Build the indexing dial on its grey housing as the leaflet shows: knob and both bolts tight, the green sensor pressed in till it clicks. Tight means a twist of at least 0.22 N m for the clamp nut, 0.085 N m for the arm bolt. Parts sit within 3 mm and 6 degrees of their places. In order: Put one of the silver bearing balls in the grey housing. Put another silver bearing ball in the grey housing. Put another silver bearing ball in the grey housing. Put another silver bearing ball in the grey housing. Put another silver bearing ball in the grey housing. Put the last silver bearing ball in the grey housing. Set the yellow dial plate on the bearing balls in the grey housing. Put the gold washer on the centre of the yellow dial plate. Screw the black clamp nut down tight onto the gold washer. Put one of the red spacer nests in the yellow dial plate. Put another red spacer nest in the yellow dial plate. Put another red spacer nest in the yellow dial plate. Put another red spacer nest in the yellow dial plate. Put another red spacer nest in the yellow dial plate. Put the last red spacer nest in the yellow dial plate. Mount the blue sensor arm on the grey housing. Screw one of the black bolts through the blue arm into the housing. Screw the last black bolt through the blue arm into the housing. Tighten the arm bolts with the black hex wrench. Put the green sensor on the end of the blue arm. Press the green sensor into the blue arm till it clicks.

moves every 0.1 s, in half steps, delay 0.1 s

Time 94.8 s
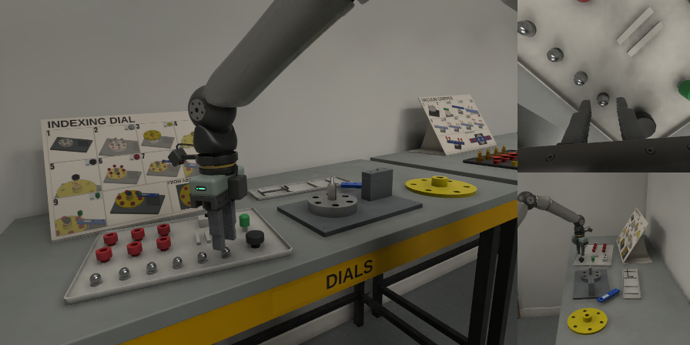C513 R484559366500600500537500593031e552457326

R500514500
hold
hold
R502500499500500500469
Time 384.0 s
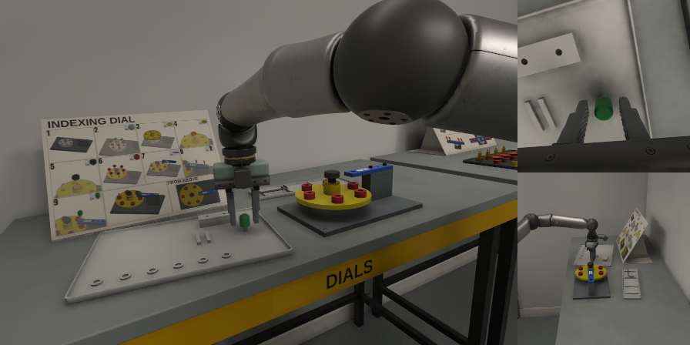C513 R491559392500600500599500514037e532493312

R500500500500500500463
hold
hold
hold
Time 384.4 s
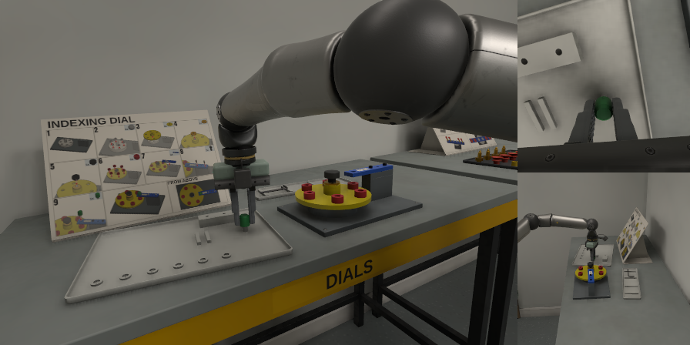C513 R491559392500600500599500515021e532493312

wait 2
R500490500
R502476501
R512456505500498500500
R524440510500496500500e509470502
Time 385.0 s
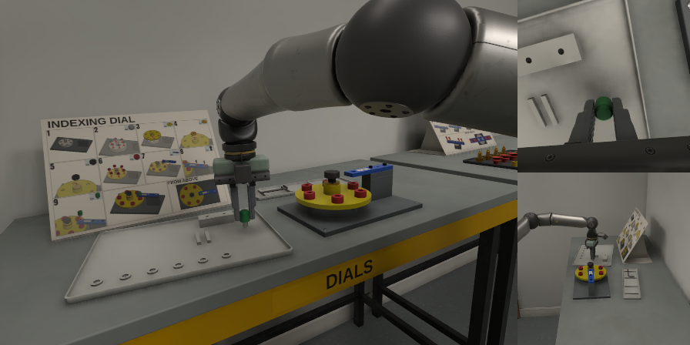C513 R492556392500600500599500515021e532491312

R542422517500494500500e513460502
R559414524500490500500e519450507
R571412529500488500500e524444512
R580420531499486498500e525448514
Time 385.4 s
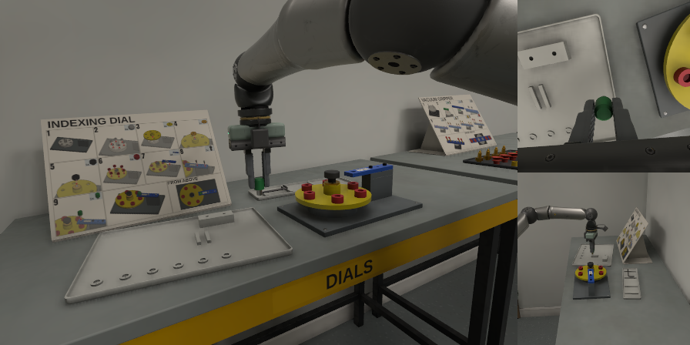C513 R502538397499600500598501521021e535482312

R589432534499484498500e524452518
R597448540500484500500e523458520
R604474543500484500500e522466525
R608498543499482498500e519474528
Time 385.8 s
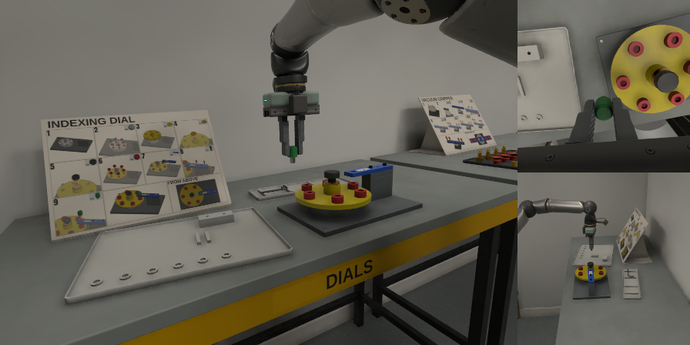C513 R525525406499600500594501534021e542469318

R608516543499482498500e516482533
R604526543500482500500e513488538
R595532539502484499500
R585532534501486498500
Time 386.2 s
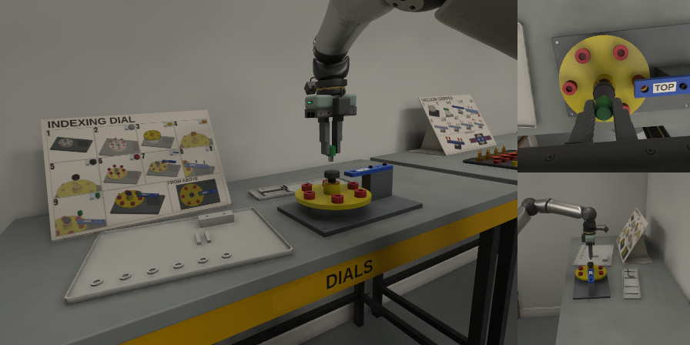C513 R548530416499600500589501546021e545466326

R564528525499490498500
R540518517500494500500e504502522
R519508509502496499500
hold
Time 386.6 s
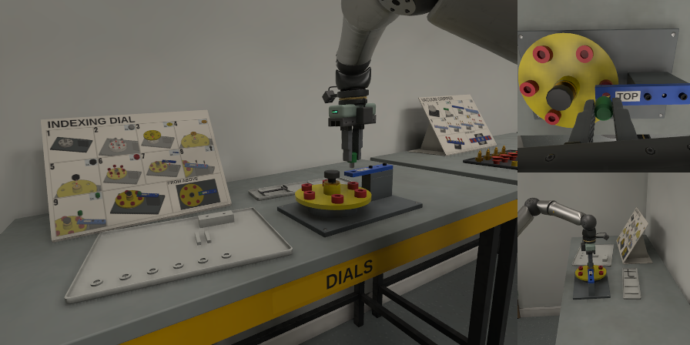C513 R558534420500600500586500551021e546466331

R499500498
hold
R500502500
R500508500
R500514500
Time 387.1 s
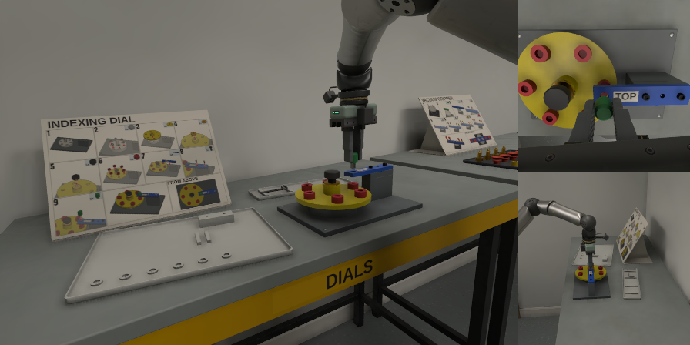C513 R558535420500600500586500552021e546466331

R500516500
R500516500
R500516500
R500518500
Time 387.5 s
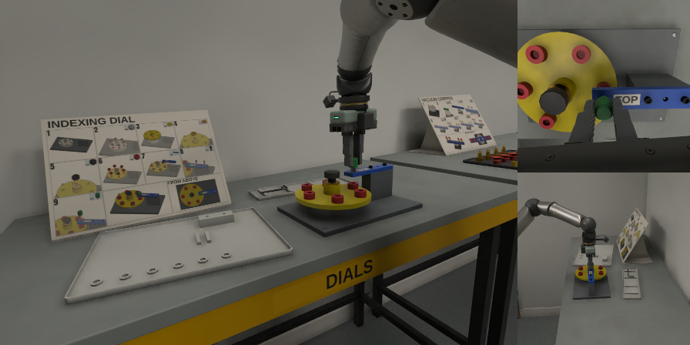C513 R558538420500600500586500551021e546467331

hold
hold
R500502500500500500511
hold
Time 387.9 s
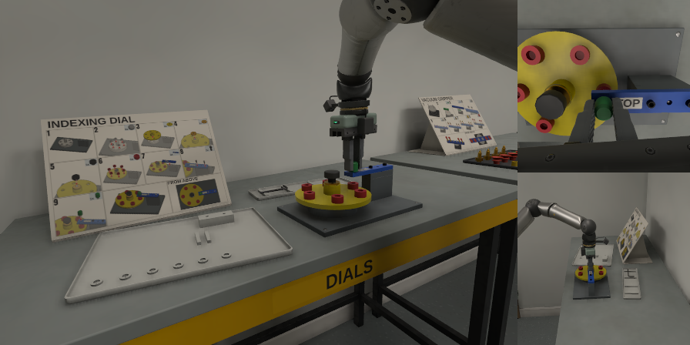C513 R558540420500600500586500551021e545467331

hold
hold
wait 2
R500488500
R500478500
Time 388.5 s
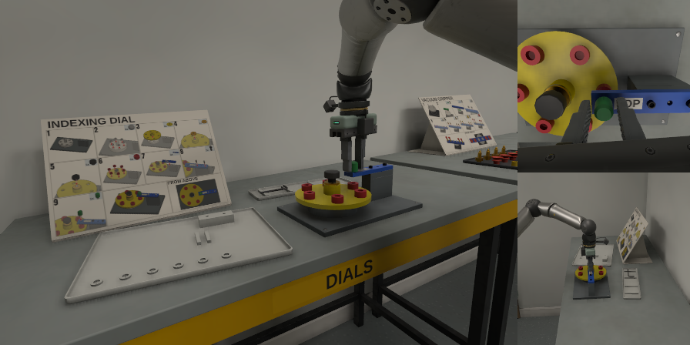C513 R558540420500600500586500551032e545467331

R500474500e504494499
R498476501e502498499
R498484501
hold
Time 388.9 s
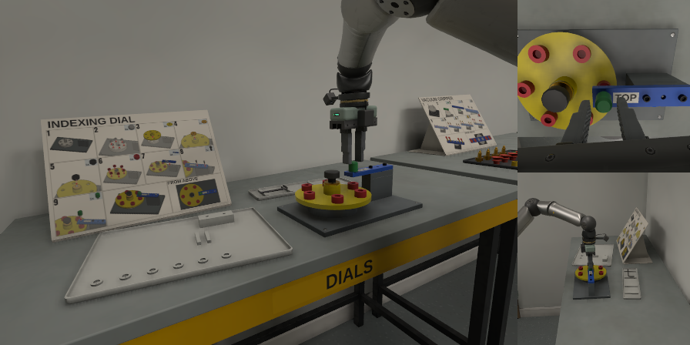C513 R558535420500600500586500551032e546466331

hold
R502502499498500501468
hold
R500500500
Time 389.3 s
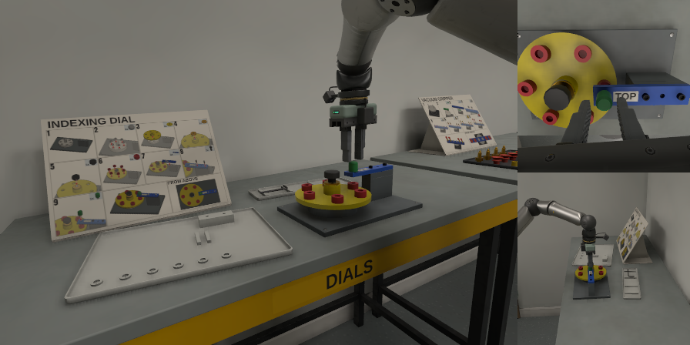C513 R558534420500600500586500551032e546466331

hold
hold
R500506500
R500510500
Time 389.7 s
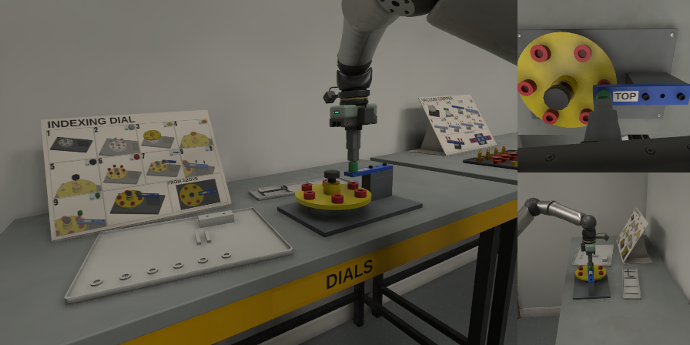C513 R558534420500600499586500551000e546466331

R500512500
R500514500
R500518500
R500522500
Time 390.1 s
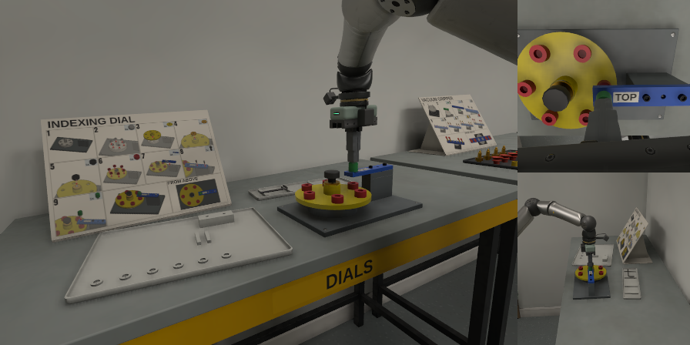C513 R558535420500600500586500551000e546466331

hold
hold
R500508500
R500498500500500500534
R500496500
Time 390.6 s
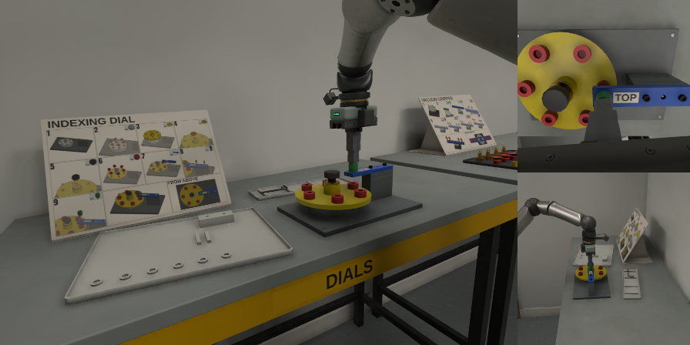C513 R558535420500600500586500551000e547465331

hold
hold
hold
R500510500
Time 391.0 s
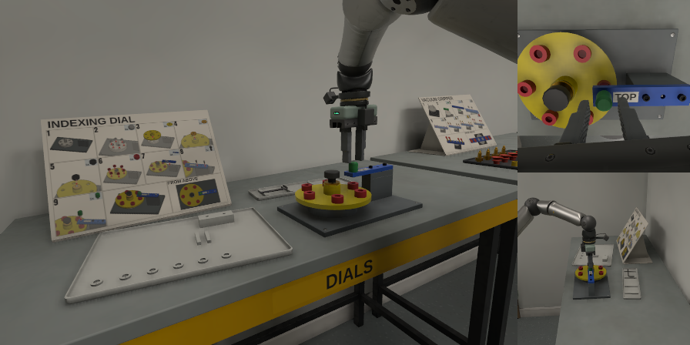C513 R558535420500600500586500551034e547465331

R500520500e490514503
R500524500
R500522500
R500514500
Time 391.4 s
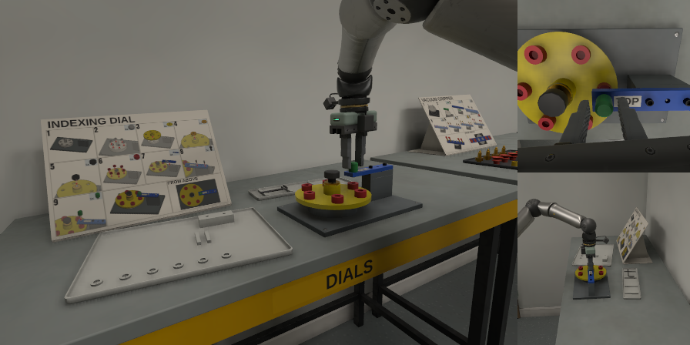C513 R558539420500600500586500551034e545468332

hold
hold
R500500500500500500466
hold
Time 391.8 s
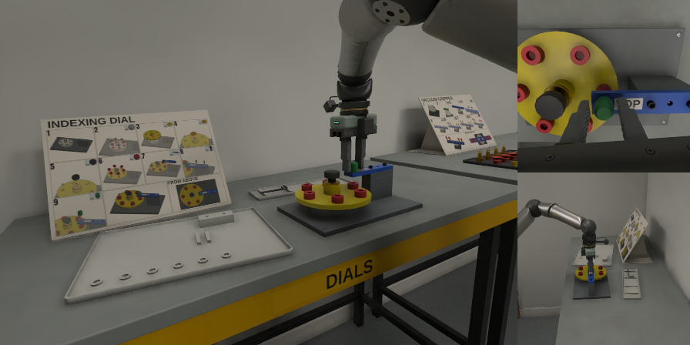C513 R558540420500600500586500551034e545468332

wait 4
R500496500
hold
R500494500
hold
hold
R500494500500500500511
hold
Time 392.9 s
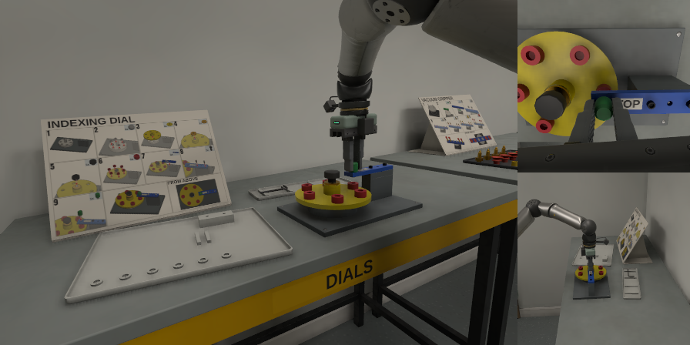C513 R558540420500600500586500551021e545468332

hold
hold
hold
hold
R500488500
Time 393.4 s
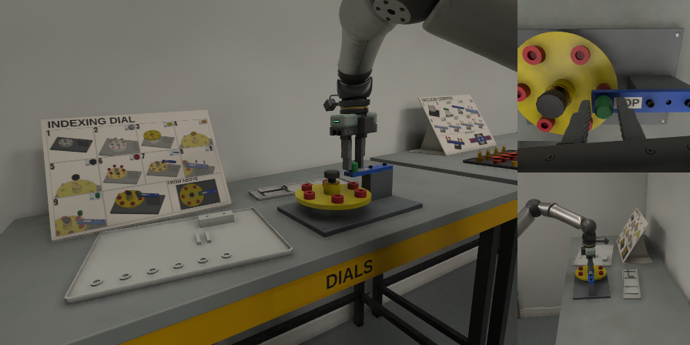C513 R558539420500600500586500551032e545467332

R500472500500500500510
R500452500
R500438500500500500513e511482495
R500430500
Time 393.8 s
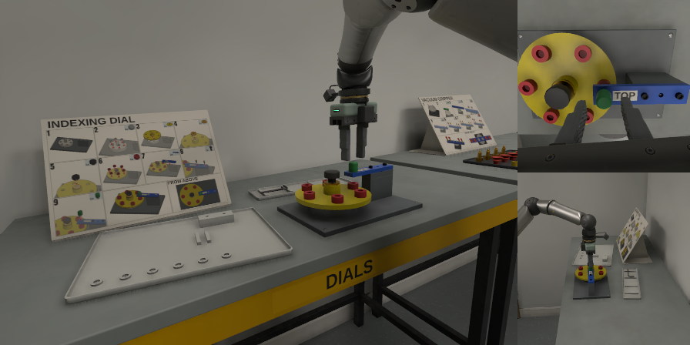C513 R558531420500600500586500551054e547465331

R498432501500500500505
R500446500
R500464500
R500482500
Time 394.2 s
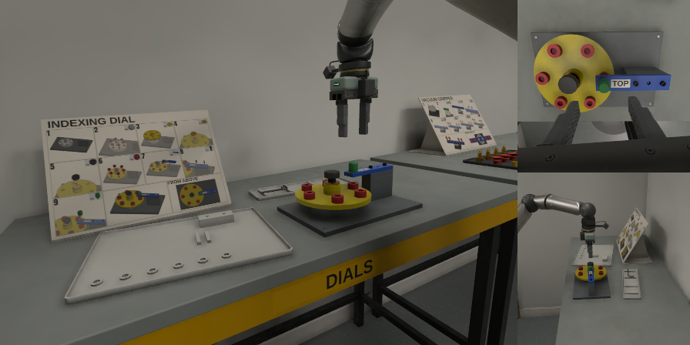C513 R558518420500600500586500551060e550460330

hold
hold
hold
hold
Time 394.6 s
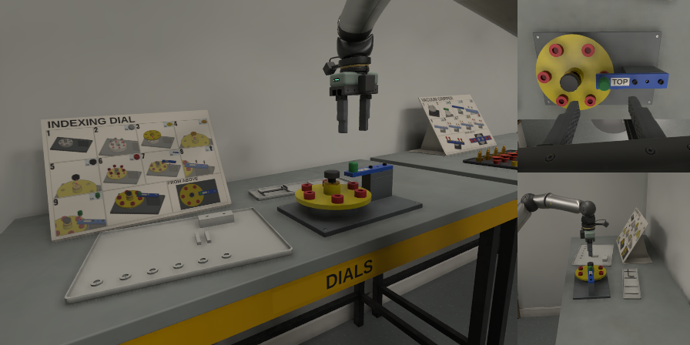C513 R558517420500600500586500551060e551459330

hold
hold
hold
hold
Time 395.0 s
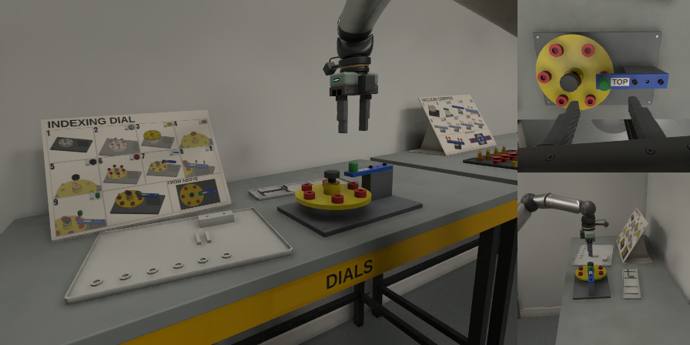C513 R558517420500600500586500551060e551459330

hold
hold
hold
hold
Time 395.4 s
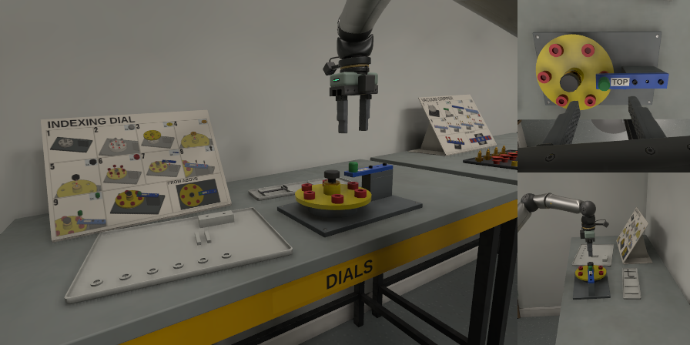C513 R558517420500600500586500551060e551459330

done
